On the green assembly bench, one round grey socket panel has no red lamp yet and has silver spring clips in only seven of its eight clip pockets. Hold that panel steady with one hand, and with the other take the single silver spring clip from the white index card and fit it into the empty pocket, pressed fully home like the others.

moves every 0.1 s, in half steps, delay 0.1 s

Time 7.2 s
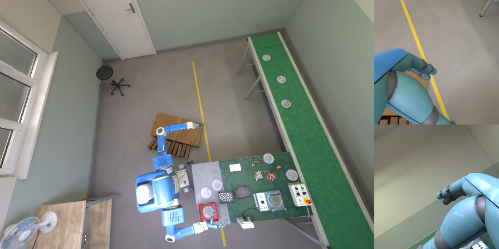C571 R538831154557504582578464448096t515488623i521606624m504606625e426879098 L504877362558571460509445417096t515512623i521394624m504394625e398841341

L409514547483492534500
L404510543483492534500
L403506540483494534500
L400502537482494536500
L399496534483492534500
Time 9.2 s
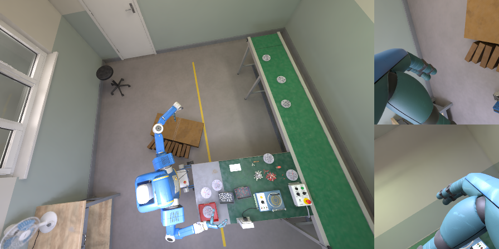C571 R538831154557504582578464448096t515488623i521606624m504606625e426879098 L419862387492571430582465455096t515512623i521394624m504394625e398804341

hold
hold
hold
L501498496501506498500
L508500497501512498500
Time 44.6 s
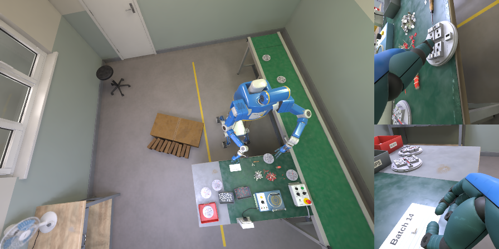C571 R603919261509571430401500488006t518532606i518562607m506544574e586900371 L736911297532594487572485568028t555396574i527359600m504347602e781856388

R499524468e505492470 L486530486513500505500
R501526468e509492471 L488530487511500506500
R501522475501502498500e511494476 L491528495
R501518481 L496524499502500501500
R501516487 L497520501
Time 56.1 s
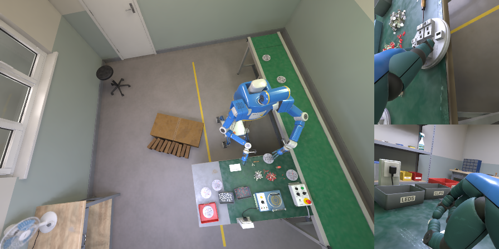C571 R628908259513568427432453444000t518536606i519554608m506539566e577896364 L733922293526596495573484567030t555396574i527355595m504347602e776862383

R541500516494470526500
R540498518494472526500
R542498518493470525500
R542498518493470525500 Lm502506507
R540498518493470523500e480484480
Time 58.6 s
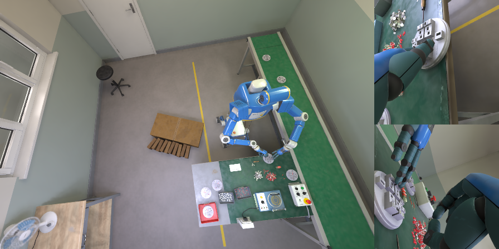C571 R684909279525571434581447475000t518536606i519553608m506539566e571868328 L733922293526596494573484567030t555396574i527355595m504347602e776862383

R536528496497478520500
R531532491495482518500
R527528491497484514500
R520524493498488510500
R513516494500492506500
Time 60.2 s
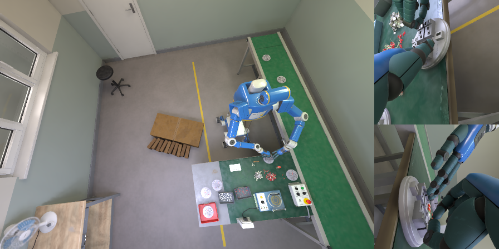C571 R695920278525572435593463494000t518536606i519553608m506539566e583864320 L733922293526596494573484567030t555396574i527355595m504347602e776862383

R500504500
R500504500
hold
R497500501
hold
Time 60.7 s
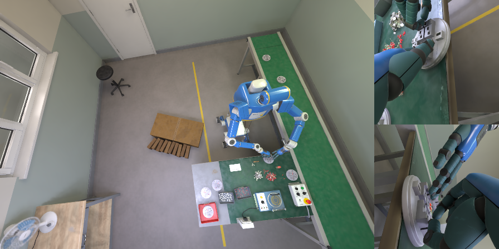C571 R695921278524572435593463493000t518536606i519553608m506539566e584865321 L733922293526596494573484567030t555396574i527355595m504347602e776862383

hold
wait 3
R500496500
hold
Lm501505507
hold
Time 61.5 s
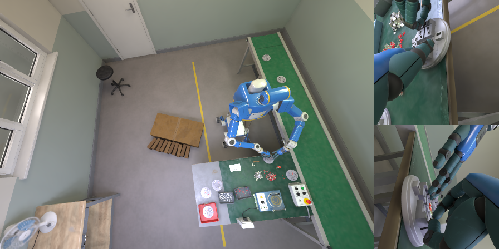C571 R695920278525572435593463493000t518536606i519553608m506539566e583865321 L733922293526596494573484567030t555396574i527355595m504347602e776862383

hold
Lm502505506
hold
hold
hold
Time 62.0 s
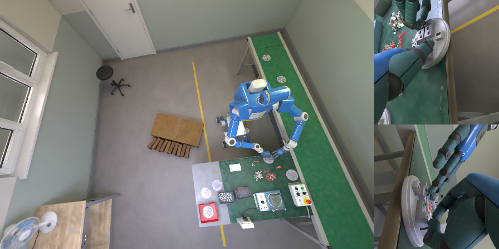C571 R695920278525572435593463493000t518536606i519553608m506539566e584865321 L733922293526596494573484567031t555396574i527355595m504346602e776862383

Lm502506506
Lm502505505
hold
Lm502504504
Lm502505505
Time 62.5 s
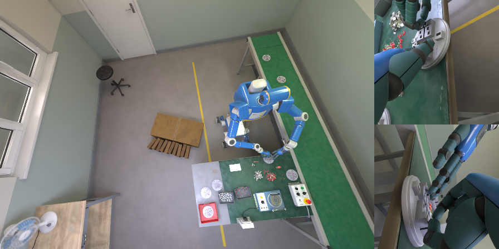C571 R695921278525572435593463493000t518536606i519553608m506539566e584865321 L733922293526596494573484567031t555396574i527355595m504346602e776862383

Lm502506506
hold
hold
hold
R498500499
R498500499499500502500 Lm502506507
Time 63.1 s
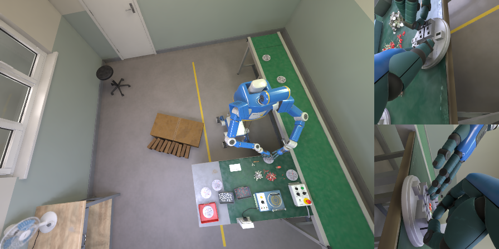C571 R695920278525572435593463493000t518536606i519553608m506539566e583865321 L733922293526596495573484567031t555396574i527355595m504346601e776862383

R498500499498500506500
R500500500495500513500
R502502501493500519500e525466473
R504500501489500524500
R503502503487500523500 Lm502507507
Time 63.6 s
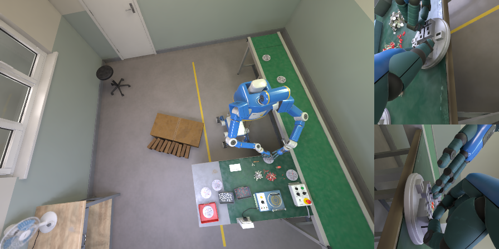C571 R695921278519572433595470494000t518536606i519554608m506539566e586862318 L733922293526596494573484567031t555396574i527355595m504346602e776862383

R501500503492500516500
hold
R498498499
hold
hold
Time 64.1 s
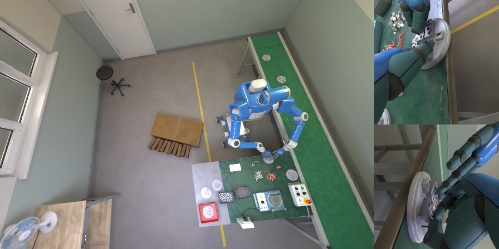C571 R695921278511570429598481496000t517536606i519554608m506539566e590857315 L733922293526596494573484567030t555396574i527355595m504347602e776862383

hold
hold
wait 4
Lm503506506
hold
hold
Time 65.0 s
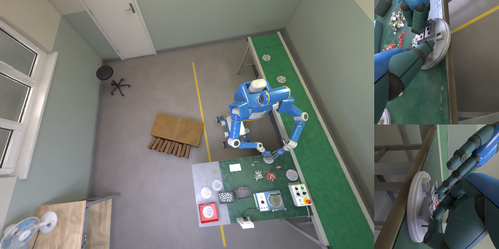C571 R695921278511570429598481496000t517536606i519554608m506539566e590857315 L733922293526596494573484567030t555396574i527355595m504347602e776862383

hold
Rt500502499i500498499m500499501
Rt500501500i500499500m500500501 Lm502506507
Rt500498500i500502500m500501500
R499498502t500496500i500504500m500501499
Rt500495500i499506500m500501500
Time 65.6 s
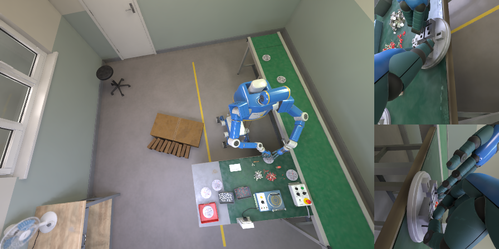C571 R695921278511570429598481496000t517535606i519554608m506539567e590857315 L733922293526596494573484567031t555396574i527355595m505347602e776862383

Rt500498500i499506500m500502504
hold
Rm501502505 Lm502506506
Rm501501502
Rm500501502
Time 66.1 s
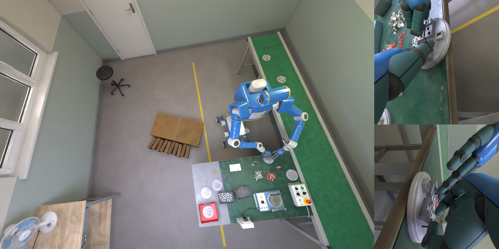C571 R695921278511570429598481496004t517532606i518561608m506541571e590857315 L733922293526596494573484567030t555396574i527355595m505347602e776862383

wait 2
R498496499m500501501
R498494499 Lm501506506
R493492497499500502500m500501501
R488494498498498506500m500501501
R484496496499496508500m500501501
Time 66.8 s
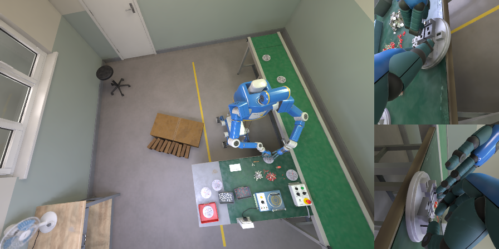C571 R695921278510570429598481496005t517532606i518562608m506543573e590857315 L733922293526596494573484567030t555396574i527355595m504347602e776862383

R486498497500496506500m500501501 Lm502506507
R491500496500498504500
R496504499
R498506499
R497508501
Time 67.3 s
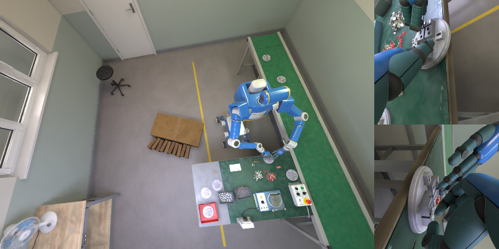C571 R692921277509570429599486498005t517532606i518562608m506543574e589854314 L733922293526596494573484567030t555396574i527355595m504347602e776862383

R497508501
R499510502
R500510500
R498510499
R497510501 Lm502506506
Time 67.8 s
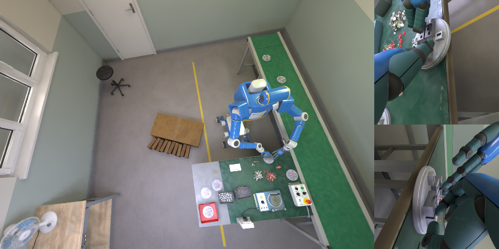C571 R693922277509570429599486498005t517532606i518561608m506543574e589855314 L733922293526596494573484567030t555396574i527355595m504347602e776862383

hold
R497506501
R497502501
R497492501
R499482502
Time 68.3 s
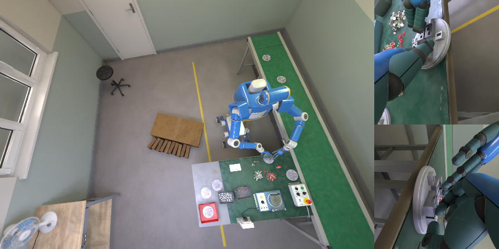C571 R692922277509570429599485498005t517532606i518562608m506544574e589855314 L733922293526596494573484567030t555396574i527355595m504347602e776862382

R500476500e502478490
R500478500
R498488499
hold
hold
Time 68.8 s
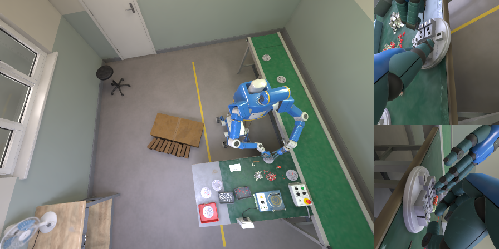C571 R692919277509570429599486498005t517532606i518562608m506544574e589852313 L733922293526596494573484567030t555396574i527355595m504347602e776862383

Lm502505506
hold
R499492502t499488500i499512499 L502502505
R499484504t498483503i497519502 L502492507m502505506
R497470507 L505478510m502505505
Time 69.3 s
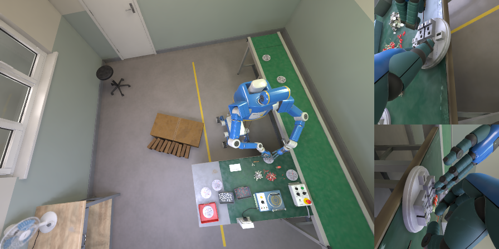C571 R692918277509570429599486498009t517530606i518564608m506544574e589851313 L733922293526596495573484567031t555396574i527355595m504346602e777862383

R497456514t499491503 L510458514
R495444524 L516444521m501504504
R495442536 L519440529m499497496
R491446546e490468492 L527444536m498495495
R492450550 L530450539
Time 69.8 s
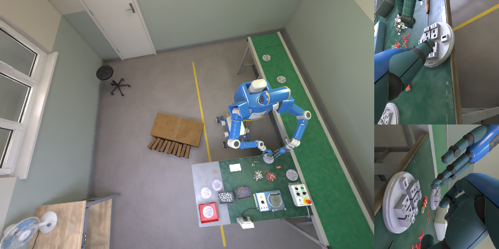C571 R692908281509570429599486498033t516514610i515581610m506544574e586845311 L736912297528596496573482566028t555396574i527355595m506351607e781856385

R492456548 L528456539
R492460544 L525460535
R493468534 L520468527
R495478524 L513478518
R497488514 L505486510
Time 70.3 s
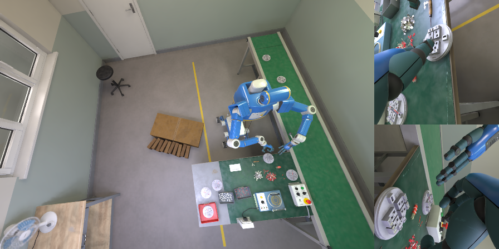C571 R691898293509570429599486498033t516514610i515581610m506544574e585840310 L744902306528596496573481566031t555396574i527355595m504347602e786846395

hold
R497496501
hold
hold
hold
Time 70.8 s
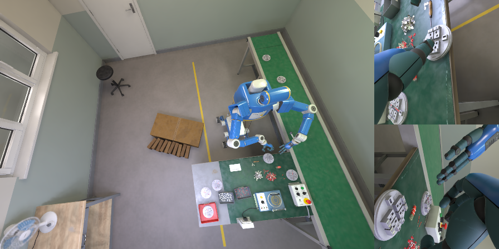C571 R690896294509570429599486498033t516514610i515581610m506544574e584840310 L744900307528596497573481566031t555396574i527355595m504347602e787844396

hold
hold
hold
hold
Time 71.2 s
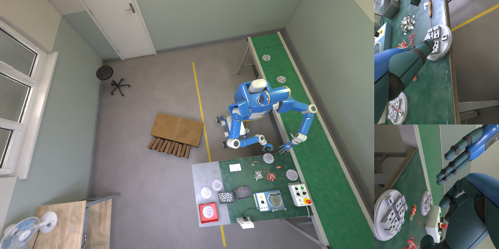C571 R690896294509570429599486498033t516514610i515581610m506544574e584840310 L744901307528596497573481566031t555396574i527355595m504347602e787844396

hold
hold
hold
hold
L499496502
done
